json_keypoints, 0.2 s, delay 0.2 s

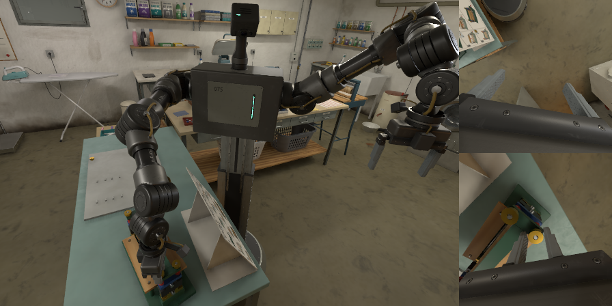R 640 -110 1006, -1 0 -100, 97 25 0, 31. L 427 486 1356, 0 0 -100, 0 100 0, 110. Base. Camera 980 140 1668, -84 -14 -52, -20 98 5
{"right": {"points": [640.3, -110.1, 1125.7, 615.1, -116.0, 1005.8, 664.0, -103.3, 1005.5]}, "left": {"points": [427.2, 486.1, 1475.5, 427.2, 551.1, 1355.5, 427.2, 421.1, 1355.5]}, "base": [0.0, 0.0, 0.000]}

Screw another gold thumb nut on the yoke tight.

{"right": {"points": [640.8, -109.6, 1125.6, 626.3, -114.4, 1005.6, 654.2, -104.6, 1005.5]}, "left": {"points": [427.1, 486.0, 1475.6, 427.1, 550.9, 1355.5, 427.1, 420.9, 1355.6]}}
